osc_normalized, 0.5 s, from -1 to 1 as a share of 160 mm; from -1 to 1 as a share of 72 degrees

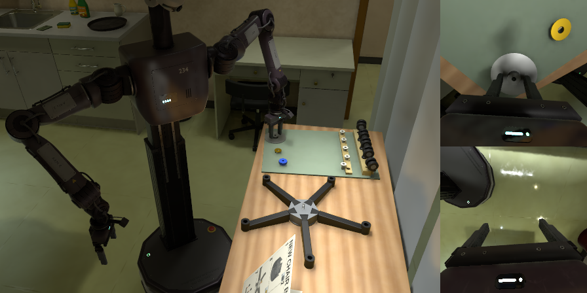R 288 -381 2, 0 0 -100, 87 -50 0, 110. L -5 539 30, 0 0 -100, 14 -99 0, 45. Base. Camera 1361 -419 1127, -74 35 -58, 45 89 -4

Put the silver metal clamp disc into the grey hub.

[0.000, 0.000, 0.000, 0.000, 0.000, 0.000, -1.00, -0.001, 0.003, -0.022, 0.000, 0.000, 0.000, 0.90, 0.000, 0.000, 0.000]
